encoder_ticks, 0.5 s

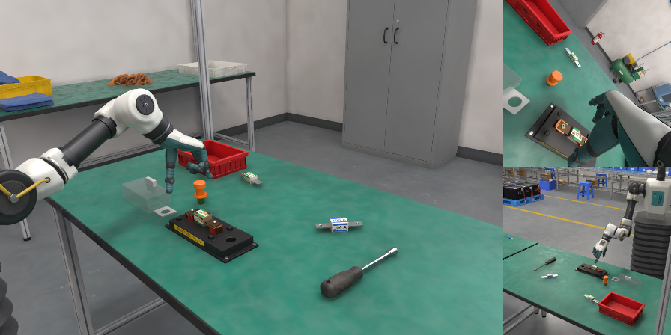R joints 14 7 97 -12 -78 11, 502 -329 127, -6 -18 -98, 96 -26 0, 72, tips 15 -12 123, 17 105 124, 5 44 82, -10 40 75, -22 38 76. Torso joints 442. Base. Camera -220 -972 513, 79 51 -35, 53 -85 -4
2211,2123,3150,1912,1165,2171,72,15,-12,123,17,105,124,5,44,82,-10,40,75,-22,38,76,442,0,0,2048

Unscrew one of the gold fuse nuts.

2207,2113,3134,1883,1183,2199,49,15,5,123,15,90,126,6,43,74,-10,40,67,-21,39,60,442,0,0,2048
